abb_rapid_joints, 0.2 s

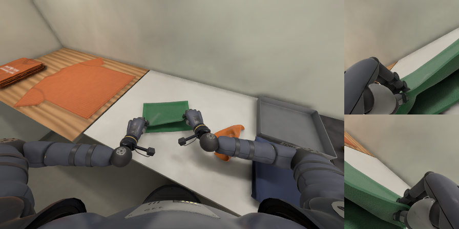R joints 40 44 -80 123 -26 -61 89, 508 -72 55, 57 21 -79, 78 16 60, 0, tips 14 40 125, 22 51 126, 5 51 127, -12 47 122, -28 49 110. L joints 54 54 -104 133 -32 -76 106, 460 137 53, 58 -13 -80, -80 5 -59, 0, tips 15 -47 123, 22 -56 127, 5 -48 122, -12 -47 121, -28 -49 109. Torso joints 661. Base. Head 0 52. Camera 126 0 566, 62 0 -78, 0 -100 0
T_ROB_R: MoveAbsJ [40.3,44.5,-80.0,123.3,-26.5,-60.9,88.6], vmax, fine, tool0;
T_ROB_R: g_MoveTo 0.0;
T_ROB_R: Set_thumb [14.0,40.3,125.3];
T_ROB_R: Set_index [21.7,51.4,126.0];
T_ROB_R: Set_middle [4.7,51.0,126.7];
T_ROB_R: Set_ring [-12.4,47.2,121.9];
T_ROB_R: Set_little [-28.0,49.3,109.6];
T_ROB_L: MoveAbsJ [54.5,53.7,-104.0,132.8,-32.0,-76.3,105.6], vmax, fine, tool0;
T_ROB_L: g_MoveTo 0.0;
T_ROB_L: Set_thumb [14.6,-47.4,122.9];
T_ROB_L: Set_index [22.1,-56.4,127.1];
T_ROB_L: Set_middle [4.7,-48.0,122.1];
T_ROB_L: Set_ring [-12.4,-47.2,121.3];
T_ROB_L: Set_little [-27.6,-48.8,109.4];
Set_torso [661.5];
Set_base [0.0,0.0,0.0];
Set_head [0.0,51.6];

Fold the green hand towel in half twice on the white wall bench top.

T_ROB_R: MoveAbsJ [38.9,44.3,-80.2,122.7,-29.1,-60.6,89.7], vmax, fine, tool0;
T_ROB_R: Set_thumb [19.6,80.0,103.3];
T_ROB_R: Set_index [19.1,28.6,115.0];
T_ROB_R: Set_middle [4.8,37.7,118.7];
T_ROB_R: Set_little [-27.9,49.3,109.6];
T_ROB_L: MoveAbsJ [52.7,53.1,-104.7,131.6,-35.3,-76.9,106.4], vmax, fine, tool0;
T_ROB_L: Set_thumb [19.9,-78.2,104.7];
T_ROB_L: Set_index [19.1,-31.2,115.6];
T_ROB_L: Set_middle [4.9,-44.7,120.7];
T_ROB_L: Set_ring [-12.4,-48.0,122.1];
T_ROB_L: Set_little [-27.6,-49.2,108.6];
